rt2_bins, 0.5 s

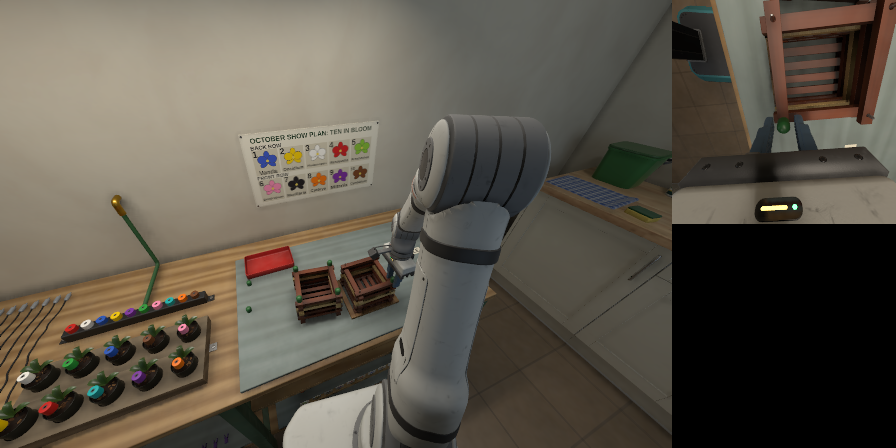R 422 -155 130, 0 0 -100, 99 14 0, 29. Camera 8 131 726, 77 -17 -62, -22 -98 0

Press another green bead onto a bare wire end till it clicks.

0 128 129 145 128 128 128 185
